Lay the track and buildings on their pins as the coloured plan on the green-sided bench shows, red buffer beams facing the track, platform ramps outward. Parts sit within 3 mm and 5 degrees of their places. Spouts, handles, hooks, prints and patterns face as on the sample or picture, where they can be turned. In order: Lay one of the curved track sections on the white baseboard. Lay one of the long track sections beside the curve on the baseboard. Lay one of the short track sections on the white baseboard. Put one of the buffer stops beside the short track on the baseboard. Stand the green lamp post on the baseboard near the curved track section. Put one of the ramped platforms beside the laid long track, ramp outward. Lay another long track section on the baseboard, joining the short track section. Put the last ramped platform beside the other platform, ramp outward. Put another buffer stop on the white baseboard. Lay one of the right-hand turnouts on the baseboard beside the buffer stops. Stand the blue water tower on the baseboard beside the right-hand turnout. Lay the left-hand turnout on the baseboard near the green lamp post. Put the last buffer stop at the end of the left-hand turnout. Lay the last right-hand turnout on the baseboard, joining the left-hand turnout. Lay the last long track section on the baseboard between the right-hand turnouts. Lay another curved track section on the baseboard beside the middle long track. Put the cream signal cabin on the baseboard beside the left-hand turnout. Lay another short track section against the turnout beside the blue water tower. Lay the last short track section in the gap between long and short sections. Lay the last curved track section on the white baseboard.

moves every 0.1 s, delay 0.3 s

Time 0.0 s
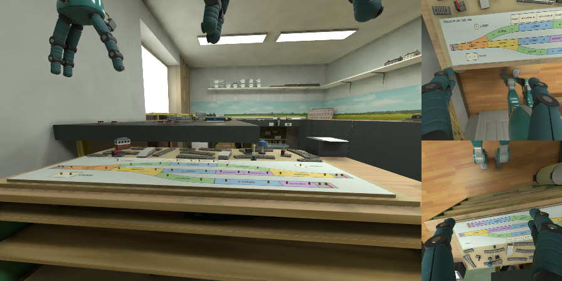C509 R519473292500600500403500522126t500425646i512574647m488574647e590428274 L436473334500600500598500478126t500575645i512426647m488426647e386434283 E513509

hold
R500497500e500503503 L500497500
R500490499e498505507 L500490499e499500503
R500481499501500500500e497501507 L500481499501500500500e499497505
R499475499e495495505 L500475499e499490503
R499470498501500500500e494489502 L500468498501500499500e501483502
R500472498501500499500e495485499 L500471498e501481500
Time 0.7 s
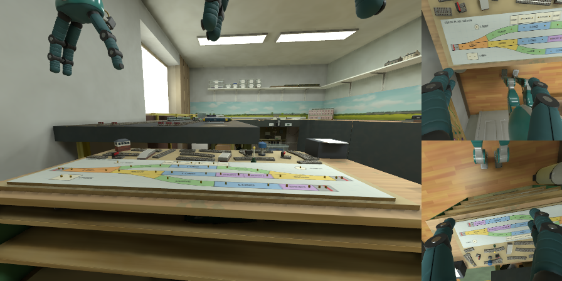C510 R518471292500600500402500522126t500425646i512574647m488574647e589431276 L434471334500600500598500479126t500575645i512426647m488426647e385435283 E513509

R501476499e496483495 L500476499e502479498
R500480500e497484494 L500480500e502481498
R500481500e497485493 L500480500501500500500e502482498
R500480500e496485491 L500480500e503482498
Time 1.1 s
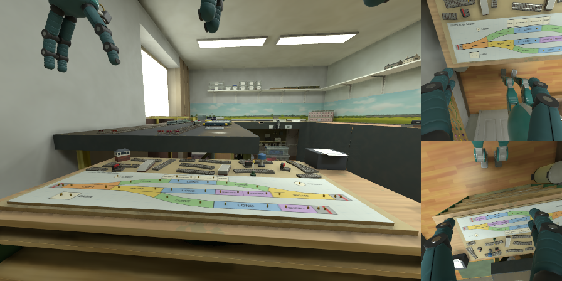C509 R519468289501600502402501522126t500425646i512574647m488574647e588436275 L436468331501600501598500479126t500575645i512426647m488426647e386439282 E513509

R500484501e496489490 L500485501499500500500e505485498
R501492502499500501500e496494490 L501494502498500501500e506490500
R501502503498500501500e498505497 L501504504498500501500e506502504
R501505503498500500500e498509502 L501506503e503507505
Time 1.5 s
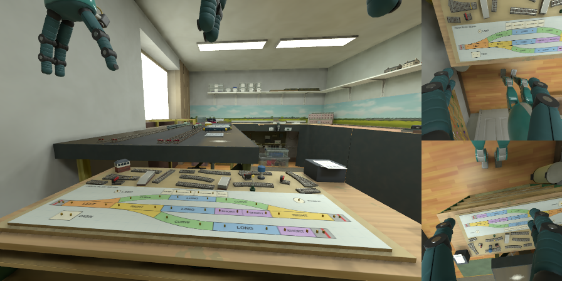C509 R518476290501600502402501522126t500425646i512574647m488574647e585446272 L434475332501600502598500479126t500575645i512426647m488426647e386447282 E513509

hold
hold
hold
R506499499500501500500 L498499494
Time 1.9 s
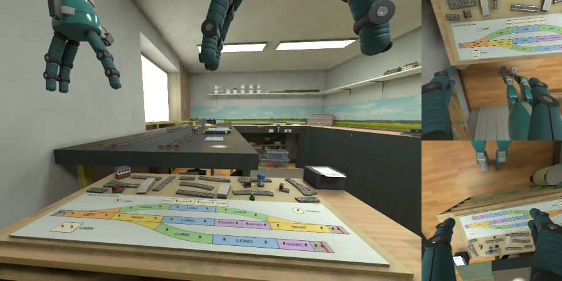C509 R512484289500600499403501522126t500425646i512574647m488574647e578454268 L429484331500600499598500479126t500575645i512426647m488426647e382454281 E513509

R514499500500503500500e514493492 L495499489500501500500e491495490
R526499500500505500500e525486483 L491499479e485492482
R536498498501506500500e534482475 L488498469500502500500e479493475
R546498498501508500500e539479467 L485498459500502500500
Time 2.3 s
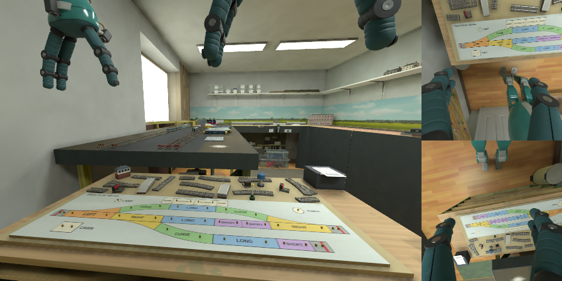C509 R514483289500600500403501523126t500425646i512574647m488574647e579454268 L428483329500600500598500479126t500575645i512426647m488426647e382454280 E513509

R553500498500509500500e540481462 L482499453500503500500
R556499499500510500500e538490462 L481498451500503499500
R555499499500510500500e534500466 L481498452499503499500
R555500499500510500500 L482499455499503500500
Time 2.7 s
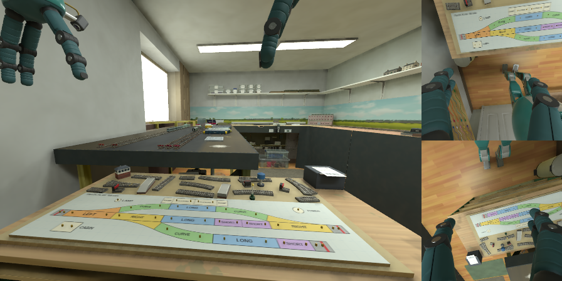C509 R531483288501600500406500533126t500425646i512574647m488574647e592447258 L423483315499600500597501476126t500575645i512426647m488426647e373451270 E513509

R555500499500510500500 L484500459
R556499499500510499500 L487504468499501500500
R556499498500509499500 L491509478499501500500
R555500499500509499500 L495512489
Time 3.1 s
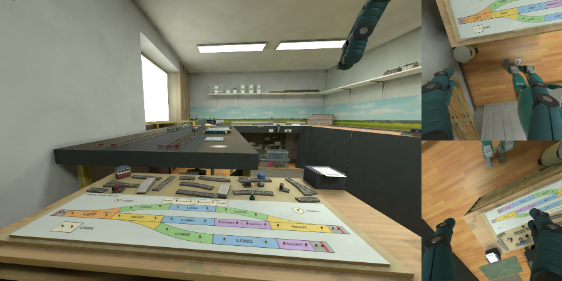C509 R554483288500600500412499547126t500425646i512574647m488574647e607446242 L415483295500600500596500471126t500575645i512426647m488426647e363450251 E513509

R555500499500510499500e514502473 L498512496500501500500
R555500499500510499500e511501476
R555499498500510500500e510503478 L500502500
R555500498500510500500e508504482
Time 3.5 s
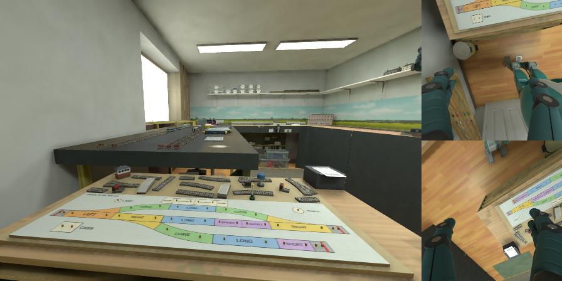C509 R578483288500600500419500559126t500425646i512574647m488574647e617449230 L412487286500600500596500470126t500575645i512426647m488426647e359449239 E513509

R556500499500510499500e506503485
R555499499500510499500e504502489
R553502498500509499500e503502493
R548507498500508499500
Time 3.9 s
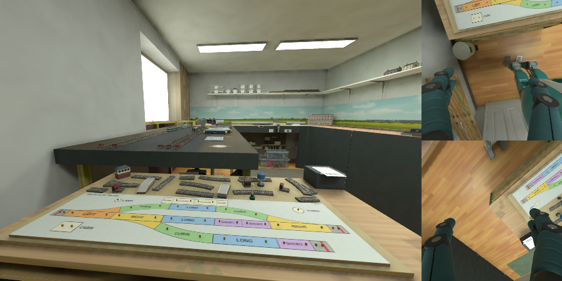C509 R602483287499600500429499571126t500425646i512574647m488574647e621450220 L412488286500600500595500470126t500575645i512426647m488426647e359449238 E513509

R541515499500507499500
R528527500500505499500
R516533499500503499500
R507529499
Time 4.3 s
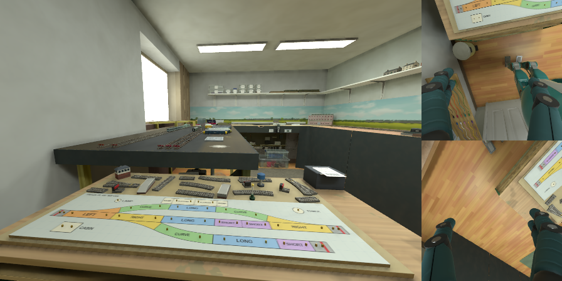C509 R624485287500600500439500579126t500425646i512574647m488574647e622451216 L411488286500600500595500470126t500575645i512426647m488426647e359449238 E513509

R502520500
R499509500
R499503500
hold
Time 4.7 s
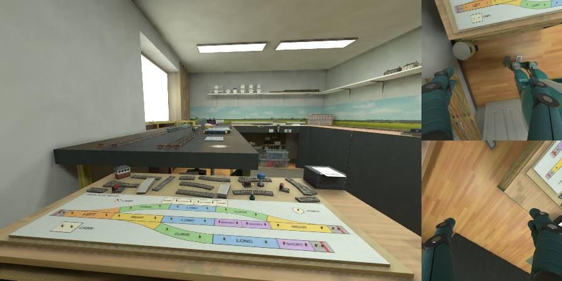C509 R630497287500600500442500582126t500425646i512574647m488574647e624455214 L412488286500600500595500470126t500575645i512426647m488426647e359449238 E513509

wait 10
E492503
E471511
E439523
E405536
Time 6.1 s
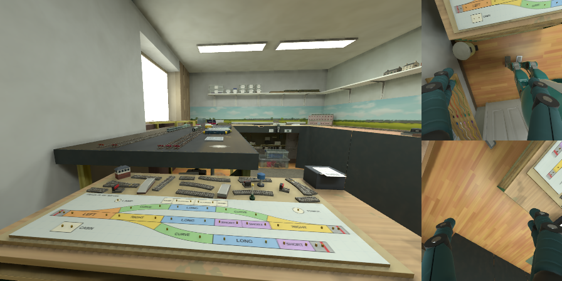C509 R630499287500600500442500582126t500425646i512574647m488574647e625456214 L411488286500600500595500470126t500575645i512426647m488426647e359449238 E513509

E378546
E364551
E365550
E380545
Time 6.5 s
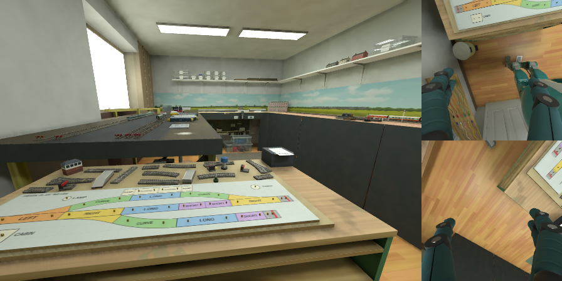C513 R619495313500600500426500567126t500425646i512574647m488574647e629452241 L406485266500600500600500491126t500575645i512426647m488426647e364446208 E497515

E408534
E444521
hold
hold
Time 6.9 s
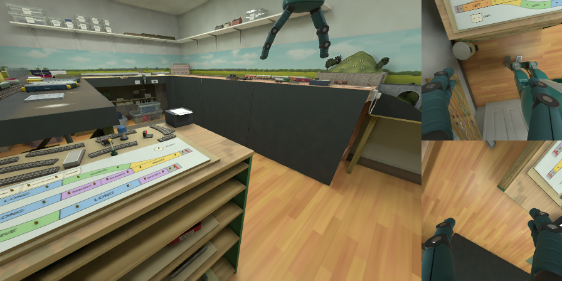C525 R554491366500600500402500518126t500425646i512574647m488574647e601448310 L398480213500600500589500545126t500575645i512426647m488426647e394441142 E465527

hold
hold
hold
hold
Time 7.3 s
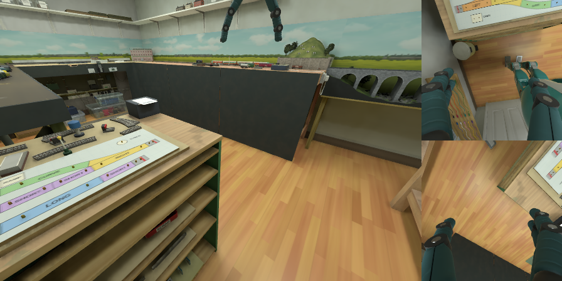C529 R524486374500600500400500498126t500425646i512574647m488574647e582443328 L402475192500600500579500562126t500575645i512426647m488426647e412436122 E457530

hold
B502501505
B505503515
B509505527
B512507537
B516509546
B519510555
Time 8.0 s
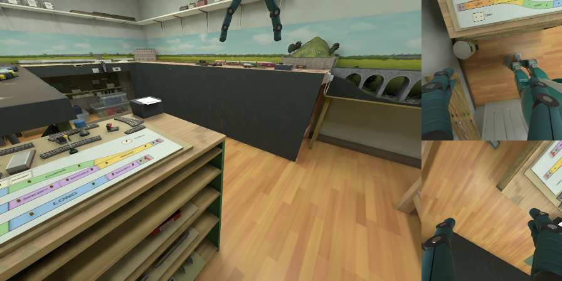C529 R522486374500600500400500497126t500425646i512574647m488574647e581443328 L402475191500600500578500563126t500575645i512426647m488426647e412436122 E457530

B521512563
B522514569
B524515574
B525515577
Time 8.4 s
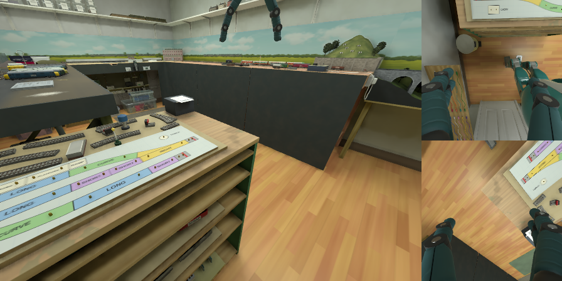C530 R520488374500600500400500496126t500425646i512574647m488574647e582445327 L402477190500600500577500564126t500575645i512426647m488426647e413438121 E457530

B526516580
B526516580
B526515579
B525515576
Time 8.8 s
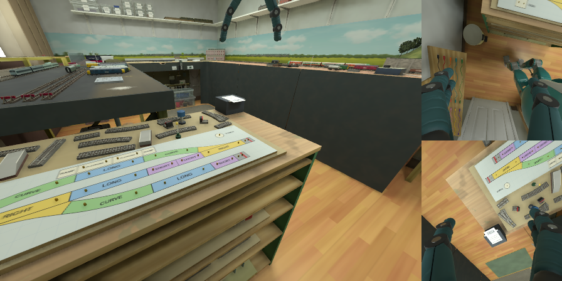C530 R521490371500600500400500494126t500425646i512574647m488574647e585447326 L405479186500600500576500565126t500575645i512426647m488426647e417440118 E457530

B524514572
B522513567
B519512559
B517510551
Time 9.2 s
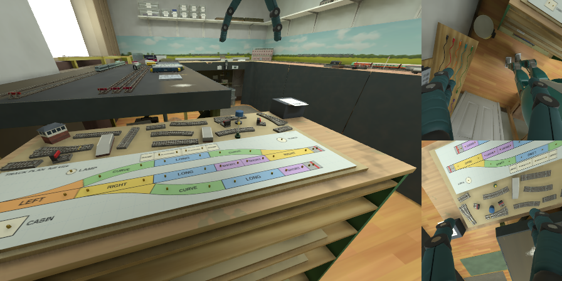C529 R519490374500600500400500495126t500425646i512574647m488574647e582447328 L402479190500600500577500564126t500575645i512426647m488426647e414441121 E457530

B514508542
B511506533
B507504522
B504502511
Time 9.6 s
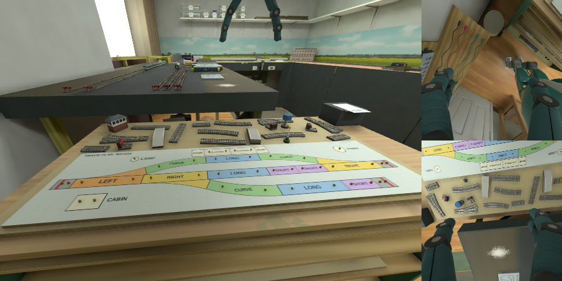C529 R525487374501600500400501498126t500425646i512574647m488574647e582444328 L402476193500600500579500562126t500575645i512426647m488426647e412438123 E457530

hold
hold
hold
hold
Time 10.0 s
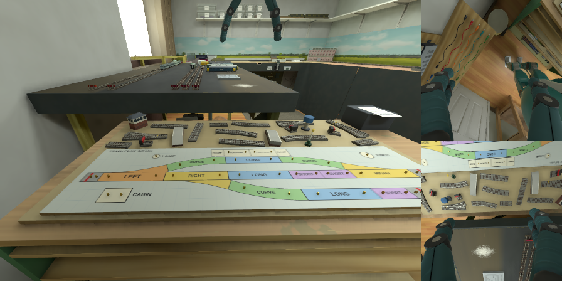C530 R525485371501600500400501497126t500425646i512574647m488574647e582442326 L403474189500600500578500562126t500575645i512426647m488426647e414435118 E457530

hold
R499508499500496500500t500505500i500495500m500495500
R499518499500490500500t500512500i500488500m500488500
R499530498500481500500
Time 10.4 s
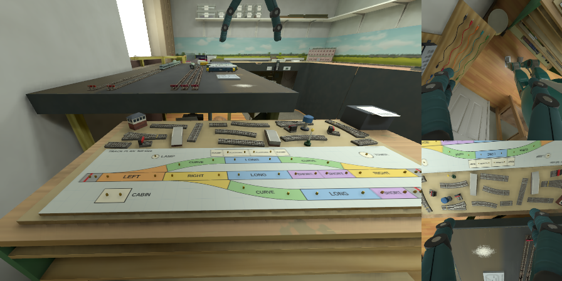C530 R525485371500600500400500497126t500425646i512574647m488574647e582442326 L403474189500600500578500562126t500575645i512426647m488426647e414436119 E457530

R498537497500473501500t500510499i500489499m500489499
R496541496499466501500t500507500i500489500m500489500
R496542495499461501500t500506500i500489500m500489500
R495542495499460501500t500506500i500488500m500488500
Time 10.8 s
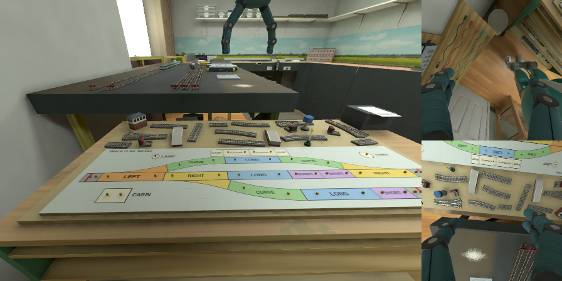C530 R524494370500600500403500477109t500436646i512562647m488562647e583444326 L403474189500600500578500562126t500575645i512426647m488426647e414436119 E457530

R496542495500460500500t500506500i500489499m500489499
R496542496500461500500t500507500i500489494m500488494e497511503
R495542496499463500500t500508500i500488489m500488489e494511504
R497541497499471500500t500509499i500487485m500487485
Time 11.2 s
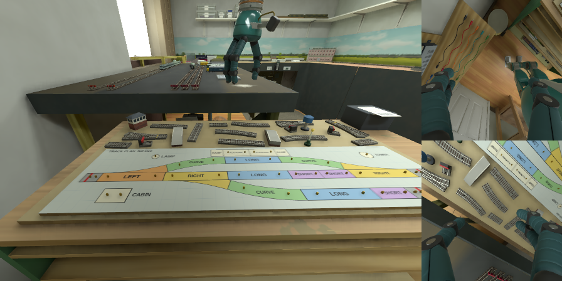C530 R522513368499600499430498428089t500444646i512549647m488549647e584450326 L403474189500600500578500562126t500575645i512426647m488426647e414435119 E457530

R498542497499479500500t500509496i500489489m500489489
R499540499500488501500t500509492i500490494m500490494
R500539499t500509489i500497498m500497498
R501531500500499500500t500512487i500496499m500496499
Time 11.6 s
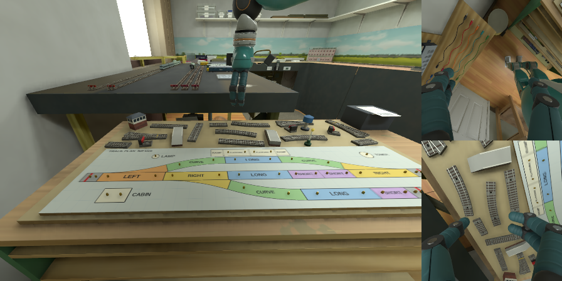C530 R520531367500600498472498404063t500453645i512533634m488533634e582455328 L403474189500600500578500562126t500575645i512426647m488426647e414435119 E457530

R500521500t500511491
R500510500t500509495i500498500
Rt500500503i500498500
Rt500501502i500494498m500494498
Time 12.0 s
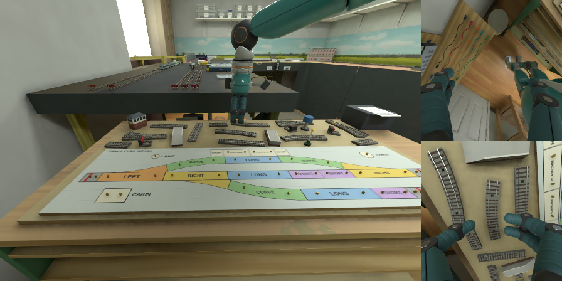C530 R520545366500600497479497402046t500464635i512527631m488527631e580462329 L403474189500600500578500562126t500575645i512426647m488426647e414435119 E457530

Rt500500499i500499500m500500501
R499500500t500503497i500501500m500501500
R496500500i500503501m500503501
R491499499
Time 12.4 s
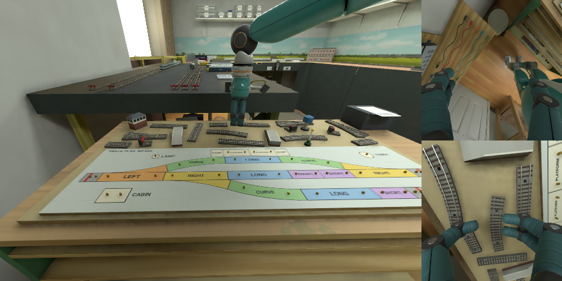C530 R520547366500600497479497402036t500470632i512523630m488523630e580463330 L403474189500600500578500562126t500575645i512426647m488426647e414435119 E457530

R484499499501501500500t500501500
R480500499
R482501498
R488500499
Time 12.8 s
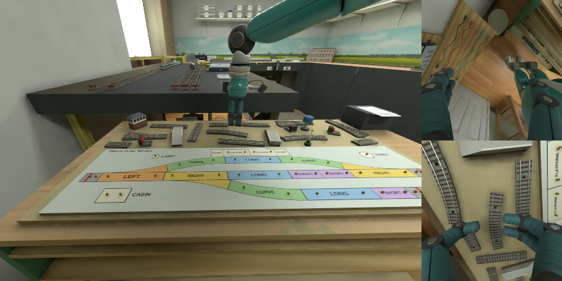C530 R518547366500600497479497402035t500473629i512525630m488525630e578464330 L403474189500600500578500562126t500575645i512426647m488426647e414435119 E457530

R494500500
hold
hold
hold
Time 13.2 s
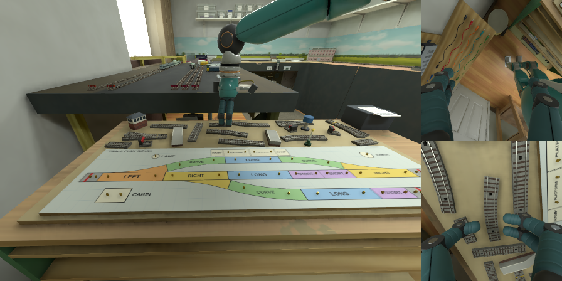C530 R511547366500600498478498402035t500473630i512525630m488525630e574466331 L403474189500600500578500562126t500575645i512426647m488426647e414435119 E457530

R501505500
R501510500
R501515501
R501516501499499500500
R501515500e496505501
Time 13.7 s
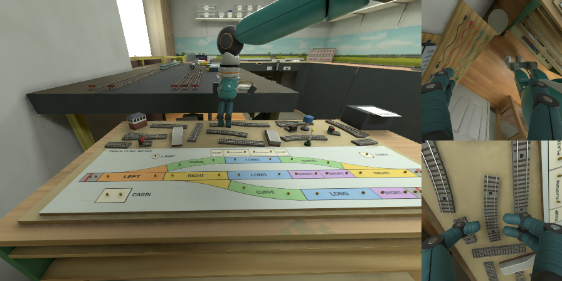C530 R511548366500600498478498402035t500473630i512525630m488525630e573466331 L403474189500600500578500562126t500575645i512426647m488426647e414435119 E457530

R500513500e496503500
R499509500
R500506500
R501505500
